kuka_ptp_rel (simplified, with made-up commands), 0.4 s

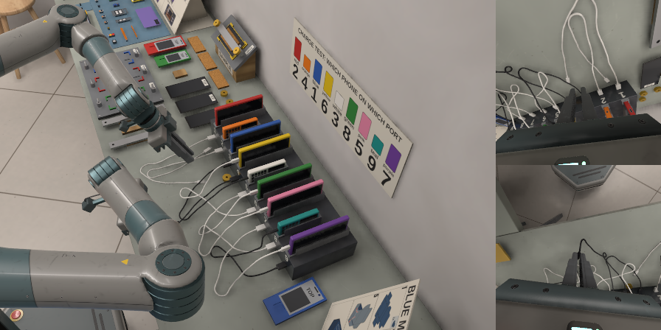R joints 87 29 -103 133 -114 90 -55, 475 -114 102, 25 -9 -97, 33 94 0, 7. L joints 83 39 -100 116 -129 67 -110, 641 128 93, 46 -14 -87, 30 95 0, 14. Torso joints 742. Base. Camera 435 -801 1122, 26 60 -75, 92 -40 0

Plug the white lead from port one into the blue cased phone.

R: PTP_REL {A1 -0.11, A2 -0.01, A3 -0.09, A4 -0.02, A5 -0.17, A6 -0.03, A7 0.03}
R: GRIP(0.0)
L: PTP_REL {A1 -4.56, A2 -2.33, A3 -2.13, A4 -2.64, A5 -5.10, A6 -2.29, A7 0.49}
SET_torso({t1 1.2})
